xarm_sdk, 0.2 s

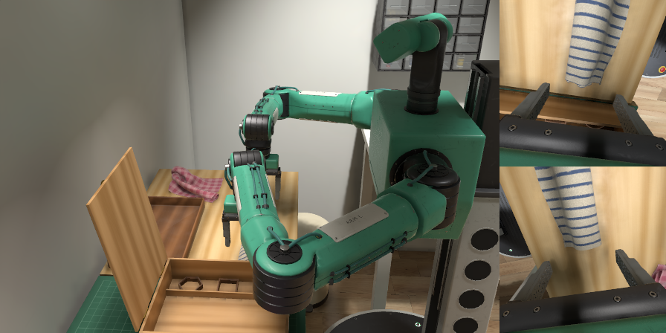R 461 -72 863, 0 0 -100, 100 -1 0, 95. L 464 169 863, 0 0 -100, -100 1 0, 96. Base. Camera 340 1185 1575, 10 -89 -44, -99 -10 -2
right.set_servo_cartesian([460.7, -72.3, 862.7, 180.0, 0.0, 89.3])
right.set_gripper_position(734)
left.set_servo_cartesian([464.0, 168.9, 862.9, 180.0, 0.1, -90.4])
left.set_gripper_position(738)
base.move(0.0, 0.0, 0.0)

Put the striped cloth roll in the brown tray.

right.set_servo_cartesian([461.9, -69.8, 840.0, 180.0, 0.0, 89.3])
right.set_gripper_position(711)
left.set_servo_cartesian([463.8, 168.9, 841.1, 180.0, 0.1, -90.4])
base.move(0.1, -0.1, 0.0)
